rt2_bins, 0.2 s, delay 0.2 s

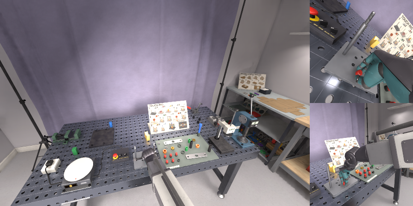R 678 150 885, 0 0 -100, 100 -1 0, 12, tips 15 33 122, 24 61 123, 6 60 122, -8 28 65, -17 31 57. Base. Camera 44 161 1720, 88 -11 -47, -12 -99 0

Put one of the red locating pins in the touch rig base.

0 128 128 128 128 128 128 207 128 126 128 128 129 128 128 131 128 128 128 128 128 128 128 128 128 128
